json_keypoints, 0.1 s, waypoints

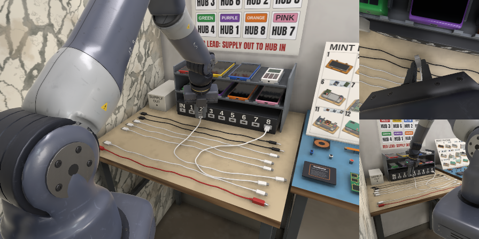R 605 -195 59, 30 2 -95, 6 -100 -1, 15. Base. Camera -161 -203 471, 87 10 -49, 7 -100 -7
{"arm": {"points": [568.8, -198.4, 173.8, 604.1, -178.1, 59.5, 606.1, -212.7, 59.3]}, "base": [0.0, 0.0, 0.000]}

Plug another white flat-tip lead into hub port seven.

{"arm": {"points": [527.8, -277.0, 165.0, 565.0, -274.6, 50.5, 561.0, -294.2, 50.5]}, "base": [0.4, -0.6, 0.000]}
